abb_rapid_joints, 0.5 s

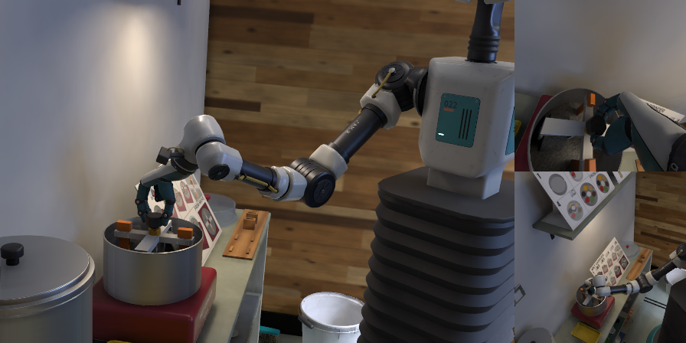R joints 42 13 72 -25 -99 65, 560 -432 250, 1 1 -100, 19 -98 -1, 28, tips 14 25 124, 25 69 125, 6 66 124, -10 42 56, -22 41 51. Torso joints 359. Base. Camera 1291 478 692, -73 -63 -27, -67 74 8
MoveAbsJ [42.3,12.8,71.8,-25.1,-99.0,64.7], vmax, fine, tool0;
g_MoveTo 27.7;
Set_thumb [14.1,25.3,124.1];
Set_index [24.7,69.4,125.4];
Set_middle [6.4,66.4,124.5];
Set_ring [-10.3,41.9,56.4];
Set_little [-21.7,41.4,51.2];
Set_torso [359.1];
Set_base [0.0,0.0,0.0];

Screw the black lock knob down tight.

MoveAbsJ [57.6,9.9,43.1,-31.3,-109.7,100.7], vmax, fine, tool0;
g_MoveTo 12.4;
Set_thumb [19.8,53.1,114.2];
Set_index [21.5,53.5,120.3];
Set_middle [6.1,56.4,120.5];
Set_ring [-10.2,43.7,55.6];
Set_little [-21.3,41.4,51.2];
